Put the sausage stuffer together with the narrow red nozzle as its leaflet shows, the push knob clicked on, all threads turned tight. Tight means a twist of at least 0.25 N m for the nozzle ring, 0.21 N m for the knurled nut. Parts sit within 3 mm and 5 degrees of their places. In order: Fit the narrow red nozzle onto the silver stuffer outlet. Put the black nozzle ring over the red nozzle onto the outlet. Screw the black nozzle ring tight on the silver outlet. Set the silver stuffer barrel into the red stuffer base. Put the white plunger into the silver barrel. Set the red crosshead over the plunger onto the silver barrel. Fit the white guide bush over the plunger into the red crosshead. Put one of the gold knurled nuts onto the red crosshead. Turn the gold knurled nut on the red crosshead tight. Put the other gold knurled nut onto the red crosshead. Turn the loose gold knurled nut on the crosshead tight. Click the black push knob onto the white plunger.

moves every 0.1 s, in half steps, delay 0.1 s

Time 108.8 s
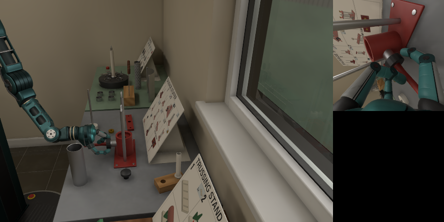C527 R435676512573556539433569528057t500529607i535520653m465520653e345607519

hold
hold
hold
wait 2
R501500502489500498500
R502498506473500496500
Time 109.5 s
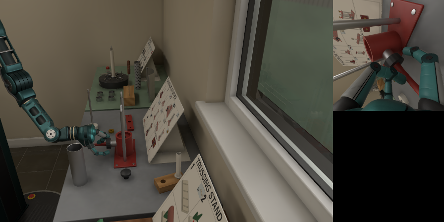C527 R435676512573556539433569528065t500529607i540523653m460523653e345607519

R500498513451500493500
R497496516434500491500
R496496518425500489500
R498498518423500490500
R499502515423500490500m500500499
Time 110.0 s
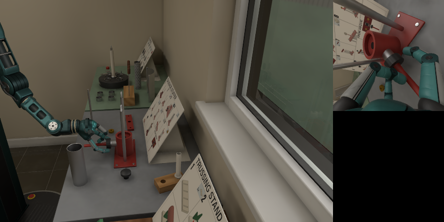C527 R435676514576563516436577500065t500529607i540523653m459523653e333613530

R499504515422500488500
R498506513422500488500
R496510514423500490500
R499508509436500492500
R500506506454500494500
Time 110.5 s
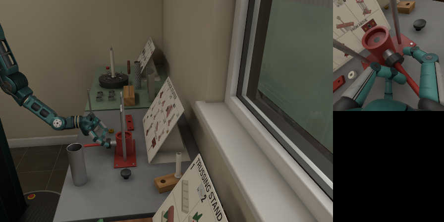C527 R435677517582550471444561445065t500529607i540523653m460523652e331614536

R501502502475500496500
hold
hold
hold
hold
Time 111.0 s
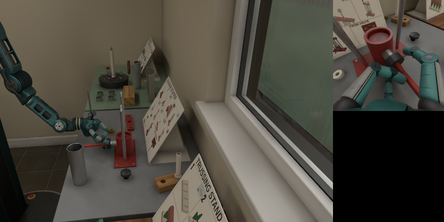C527 R435678517583540462445550433065t500529607i540523653m460523652e335613536

Ri493496500m507496500
Rm506497501
Ri493496500m506497501
Ri493496500m506497500
Ri493496500m507496500
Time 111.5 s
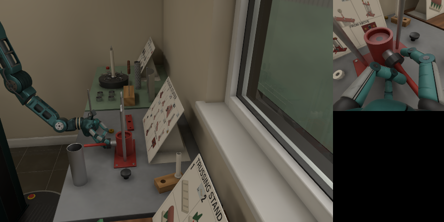C527 R435677517583540462445550433056t500529607i534520653m465520653e335613536

Rm507496500
Ri493496499
Ri492495498m506497499
Ri491495497m508495498
Ri491495497m509495497
Ri491495497m509495497
Rm509495497
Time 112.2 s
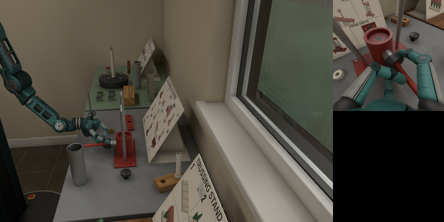C527 R435677517583540462445550433048t500529607i530517653m471517653e335613536

Rm509495497
R502496499513500502500
R503494497531500504500
R502492493553500507500
R502490489570500508500
R503490484579500509500
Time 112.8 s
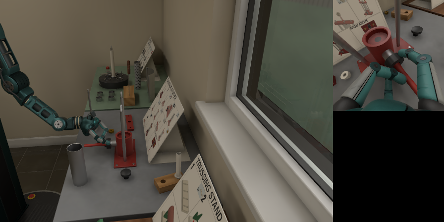C527 R435677517582549471444561444048t500529607i530517653m471517653e331614536

R503492484579500509500
R503496484579500509500
R503498484580500511500
R503500484580500511500
R503504484575500509500
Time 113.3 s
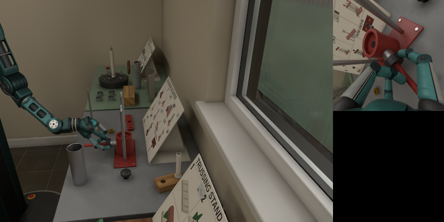C527 R435676514577563512437578494048t500529607i530517653m471517653e333613530

R504504488559500507500
R503502491540500506500
R501500496520500504500
hold
hold
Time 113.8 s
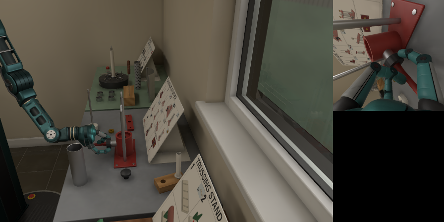C527 R435676512573555540433569528048t500529607i530517653m470517653e346606518

Ri507504500m493504500
hold
Ri507504500m493504500
R500502500i507504500m493504500
hold
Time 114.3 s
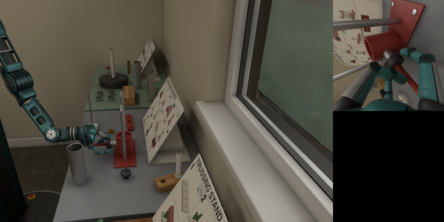C527 R436676512573555540433569528056t500529607i535520653m465520653e346606518

hold
hold
hold
hold
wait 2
R499500504482500498500
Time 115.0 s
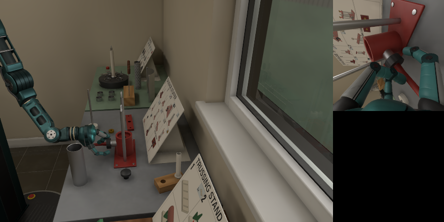C527 R436676512573555540433569528064t500529607i540523653m460523653e346606518

R499498509463500496500
R497496516439502493500
R498494518420502489500
R496498520410500488500
R498500520409500486500m500500499
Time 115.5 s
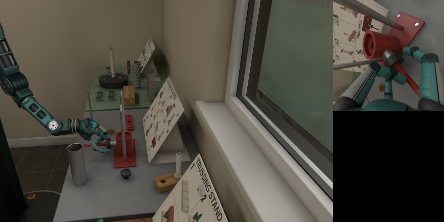C527 R435676514577563510437577493065t500529607i540523653m460523653e334612529

R498504518410500488500
R499508515412500489500
R498508511425500489500
R499506509442498492500
R499504504465500495500
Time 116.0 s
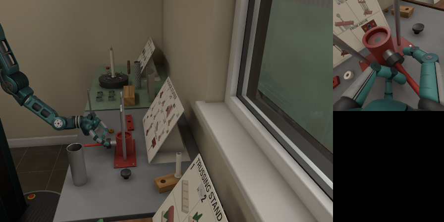C527 R435677517582547468444558441065t500529607i540523653m460523652e331614536

hold
hold
hold
Ri493496500m506497501
hold
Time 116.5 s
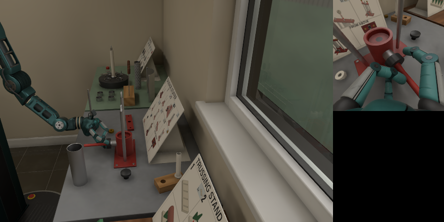C527 R435677517583542463444552435064t500529607i540523653m460523652e333613536

Ri493496500m506497500
Ri493496500m507496500
Ri493496500m507496500
Rm506496500
Ri493496499m505497500
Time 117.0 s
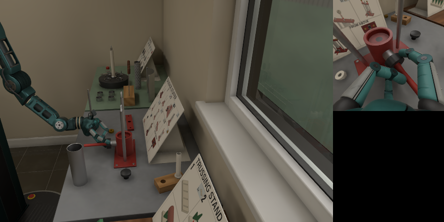C527 R435677517583542463444552435050t500529607i531518653m470518653e333613536

Ri492495499m507496499
Ri491495498m509495498
Ri491495497m509495497
Rm509495497
Ri491495497m509495497
Rm509495497
hold
R500498500511500501500
R501494496528500503500
R501492491553500507500
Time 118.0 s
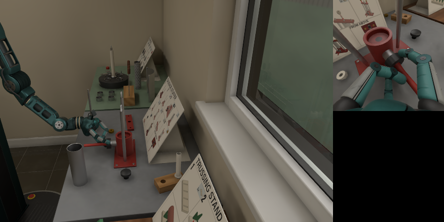C527 R435677517583543464444553436048t500529607i530517653m471517653e333614536

R502492487573500509500
R503492484585500509500
R504494482590500512500
R504498480592500511500
R504502480592500511500
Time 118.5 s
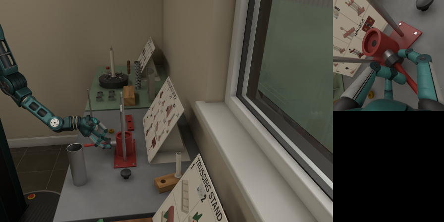C527 R435676514578563504438577484048t500529607i530517653m470517653e331614532

R503502484584500510500
R502504489565500510500
R502502493542500507500
hold
R500500500
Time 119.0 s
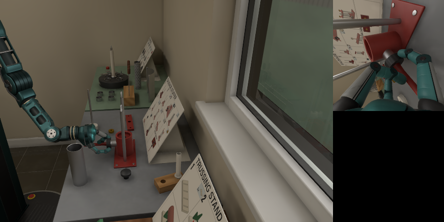C527 R436676512573556539433569528048t500529607i529517653m470517653e344607519

hold
hold
Ri507504500m493504500
hold
Ri507504500m493504500
